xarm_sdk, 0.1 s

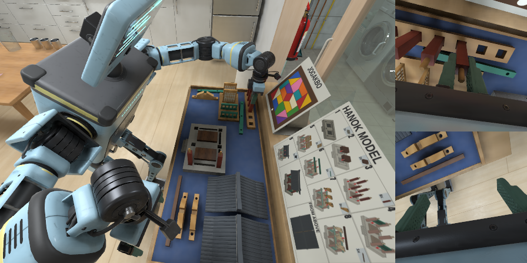R 402 -363 1030, 0 0 -100, -1 -100 0, 110. L 626 329 904, 0 0 -100, 14 -99 0, 17. Base. Camera 549 -438 1506, -18 62 -76, 96 27 -1
right.set_servo_cartesian([402.2, -362.6, 1029.9, -179.7, -0.1, -0.5])
right.set_gripper_position(850)
left.set_servo_cartesian([626.2, 329.1, 903.8, -180.0, -0.1, 8.2])
left.set_gripper_position(133)
base.move(0.0, 0.0, 0.0)

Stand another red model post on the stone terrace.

right.set_servo_cartesian([402.1, -362.7, 1029.9, -179.7, -0.2, -0.5])
left.set_servo_cartesian([626.2, 329.1, 923.8, -180.0, -0.1, 8.2])
left.set_gripper_position(2)
base.move(0.0, 0.2, 0.0)
